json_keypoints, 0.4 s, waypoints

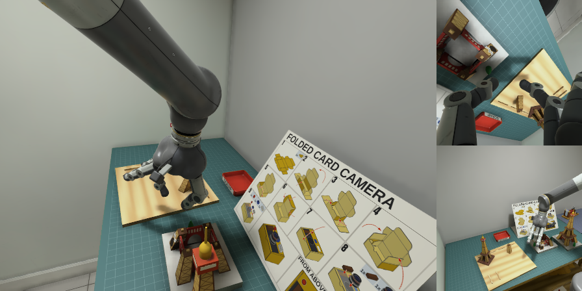R 549 104 131, -11 25 -96, -73 64 25, 41, tips 0 -34 176, 30 124 158, 0 31 178, -30 122 160. Base. Camera 503 -371 480, 28 87 -40, 96 -28 5
{"arm": {"points": [562.8, 74.8, 246.1, 571.8, 84.9, 123.0, 527.1, 123.9, 138.2], "thumb": [0.0, -33.6, 176.0], "index": [30.3, 123.8, 157.9], "middle": [0.0, 30.9, 177.8], "ring": [-30.3, 121.9, 159.5]}, "base": [0.0, 0.0, 0.000]}

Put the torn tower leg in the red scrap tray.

{"arm": {"points": [590.9, 11.4, 237.1, 586.5, 16.6, 113.4, 542.9, 56.3, 132.1], "thumb": [0.0, -33.4, 176.2], "index": [30.3, 124.3, 156.9], "middle": [0.0, 31.4, 177.9], "ring": [-30.3, 125.7, 155.7]}, "base": [-0.1, 0.0, 0.000]}
